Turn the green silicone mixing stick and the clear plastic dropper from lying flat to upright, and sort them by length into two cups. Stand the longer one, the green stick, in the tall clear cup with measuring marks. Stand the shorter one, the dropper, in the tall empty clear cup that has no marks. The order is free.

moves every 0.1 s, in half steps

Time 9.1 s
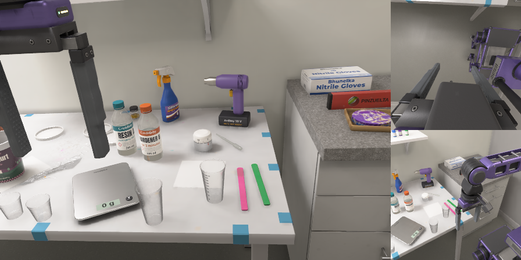C526 R461539322499600501599501485080e545477293

R500500500500500500460
R502502506500500500460
R506506513502498499460
R513516530504496499500
R519524544504494501500
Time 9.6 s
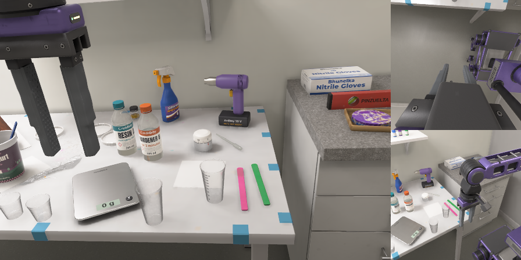C526 R463542326500600503599501488036e545477294

R527532563506492500500
R533538578508490500500
R536544587510490499500
R537546591510490499500
R537546591510490499500
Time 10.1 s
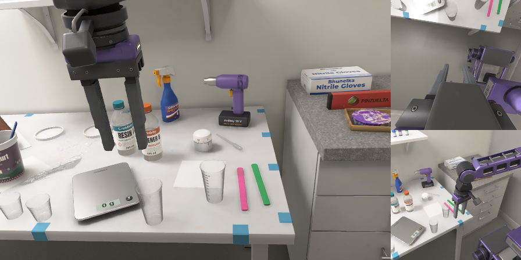C526 R472553348500599510600501497036e547477297

R539546591508490500500
R539544589508490500500
R537544589511488501500
R537546591511488501500
R537546591511490501500
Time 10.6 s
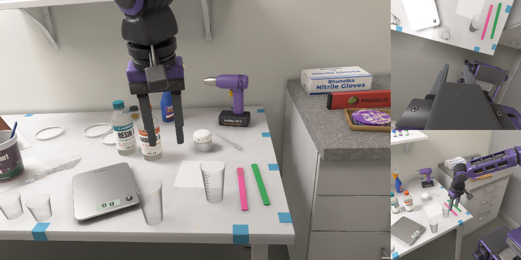C526 R483565373498598519600501507036e547478304

R537546589511490501500
R537544589511488501500
R537544591511490501500
R537544591511490501500
R537544589511488503500
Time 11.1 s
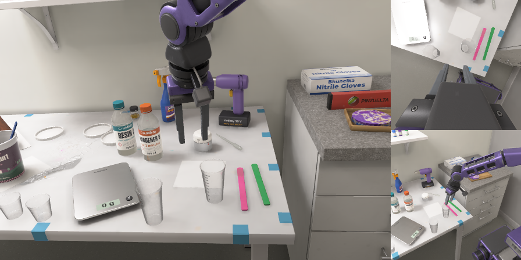C526 R493578398495596527598500517036e546482315

R537544589509488503500
R537544589509490502500
R537544589511490501500
R535544590511490503500
R535546590509490503500
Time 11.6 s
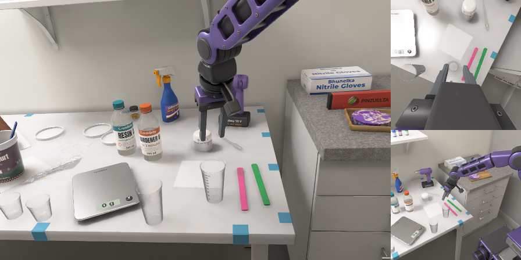C526 R503590422490593535596500527036e547490330

R535546590509488503500
R537544589511488503500
R537544589511490503500
R535544590509490503500
R534544588510488505500
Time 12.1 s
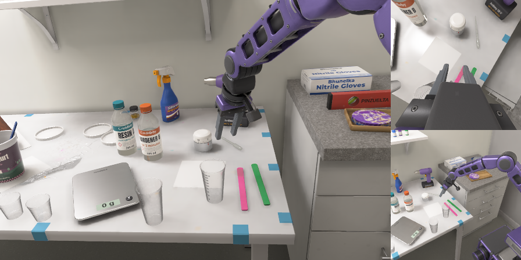C526 R513602447484590541593500537036e553503347

R534544588510488505500
R534546588510488505500
R533546590510490505500
R534548586509490503500
R528552579509488503500
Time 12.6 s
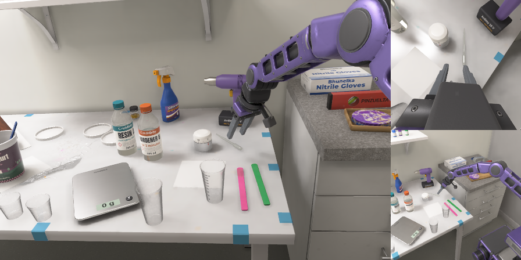C526 R523615470476585546588500547036e563524363

R524552568508490506500
R520548554507492504500
R513538538507494502500
R507528523505496503500
R503514512
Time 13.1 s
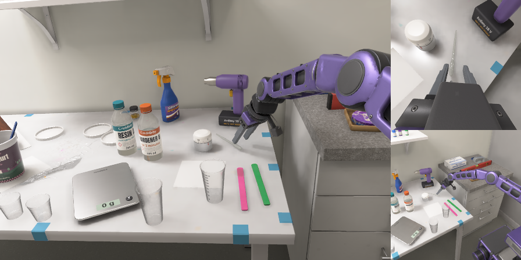C526 R527625482470582549586500552036e567544370

hold
R500500500500500500500
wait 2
R498502499
R494506495500502500500
R491512492
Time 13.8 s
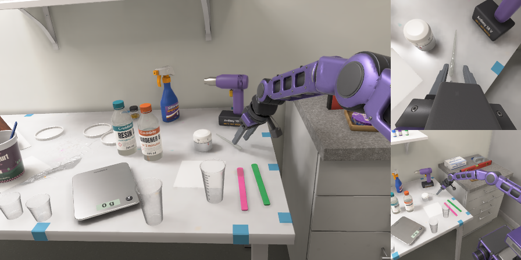C526 R527626481470582549586500551036e567545370

R491518490500502500500
R491522492500502500500
R494522495
R498518499
R500510500
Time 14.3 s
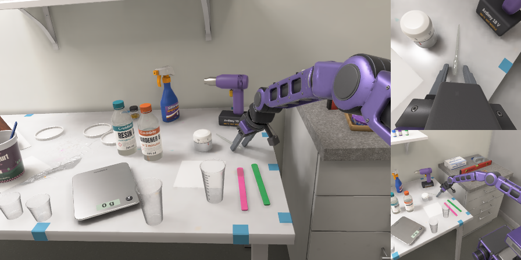C526 R525631480471582550586500550036e566546370

R500504500
hold
hold
R500502500500500500474
R500500500
R500498500
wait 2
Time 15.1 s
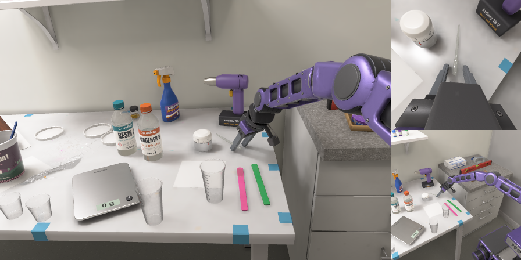C526 R525631480471582550586500550032e566546370

hold
hold
hold
R498494492498502499500
R497484482495506497500
